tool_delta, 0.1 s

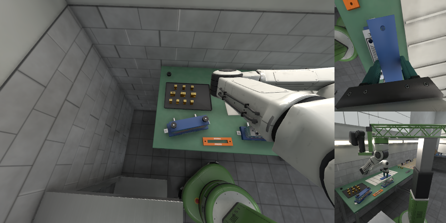R 530 516 182, 0 100 3, 6 -3 100, 54. Base. Head -37 66. Camera 1490, 0 91 41, 100 0 0

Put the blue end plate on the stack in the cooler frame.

R495471499495500501490 B500500500
